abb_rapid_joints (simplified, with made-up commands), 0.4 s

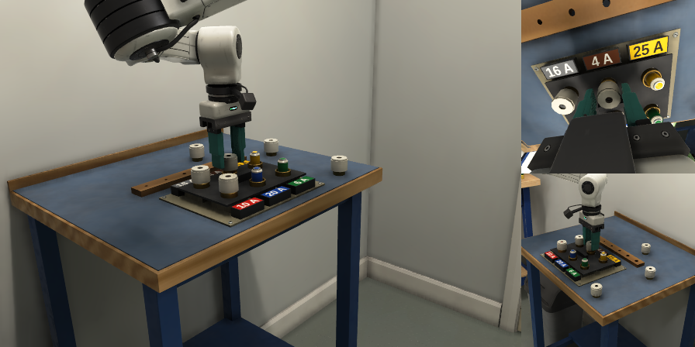R joints -37 73 112 120 -64 -80 -54, 607 -140 64, 0 -1 -100, -57 -82 1, 43. Torso joints 527. Base. Camera 334 826 373, 20 -93 -32, -98 -20 -3
MoveAbsJ [-37.1,73.2,111.9,120.4,-64.3,-80.3,-54.0], v10, fine, tool0;
g_MoveTo 43.5;
Set_torso [527.1];
Set_base [0.0,0.0,0.0];

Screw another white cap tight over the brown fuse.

MoveAbsJ [-42.5,62.2,105.6,121.3,-58.4,-91.8,-103.4], v150, fine, tool0;
Set_base [0.1,0.2,0.0];
